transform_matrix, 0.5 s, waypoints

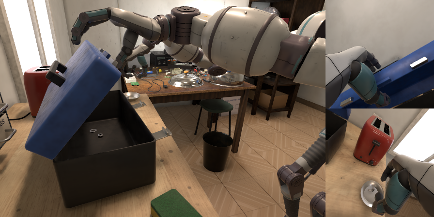R 927 -409 115, 3 0 -100, 98 -19 3, 23, tips 24 28 134, 25 87 135, 9 55 91. L 1068 -1 292, 72 9 -68, -68 -11 -73, 85, tips 22 -5 153, 30 -112 154, 6 -110 155. Camera 1040 542 361, -25 -89 -39, -96 26 1
right matrix: 0.190 0.981 0.029 0.927 0.982 -0.190 0.005 -0.409 0.010 0.027 -1.000 0.115; gripper: 0.023; thumb: 0.024 0.028 0.134; index: 0.025 0.087 0.135; middle: 0.009 0.055 0.091
left matrix: 0.136 -0.676 0.724 1.068 -0.991 -0.107 0.086 -0.001 0.019 -0.729 -0.684 0.292; gripper: 0.085; thumb: 0.022 -0.005 0.153; index: 0.030 -0.112 0.154; middle: 0.006 -0.110 0.155

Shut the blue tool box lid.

right matrix: 0.102 0.994 0.045 0.917 0.995 -0.102 0.005 -0.319 0.010 0.044 -0.999 0.152; gripper: 0.051; thumb: 0.024 0.006 0.153; index: 0.022 0.107 0.155; middle: 0.009 0.055 0.092
left matrix: 0.401 -0.572 0.715 1.001 -0.916 -0.252 0.312 -0.002 0.002 -0.780 -0.625 0.208; gripper: 0.084; thumb: 0.022 -0.006 0.153; index: 0.030 -0.111 0.155; middle: 0.006 -0.111 0.155
